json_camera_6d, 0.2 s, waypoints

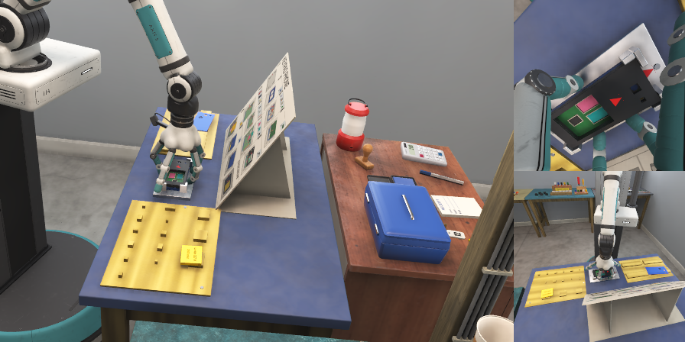R -212 4 1450, -13 85 51, 99 13 5, 71, tips 0 -44 147, 110 -36 132, 26 35 146, -25 35 147, -110 -36 132. Base. Camera 786, 12 -85 -51
{"arm": {"position": [-0.212, 0.004, 1.450], "rotation": [0.024, -0.510, 0.860, 0.991, 0.128, 0.048], "gripper": 0.071, "thumb": [0.000, -0.044, 0.147], "index": [0.110, -0.036, 0.132], "middle": [0.026, 0.035, 0.146], "ring": [-0.025, 0.035, 0.147], "little": [-0.110, -0.036, 0.132]}, "base": [0.000, 0.000, 0.000]}

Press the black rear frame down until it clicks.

{"arm": {"position": [-0.212, -0.006, 1.445], "rotation": [0.016, -0.516, 0.857, 0.992, 0.115, 0.051], "gripper": 0.072, "thumb": [0.000, -0.044, 0.147], "index": [0.113, -0.037, 0.129], "middle": [0.026, 0.035, 0.146], "ring": [-0.025, 0.036, 0.146], "little": [-0.113, -0.036, 0.129]}, "base": [0.000, 0.000, 0.000]}
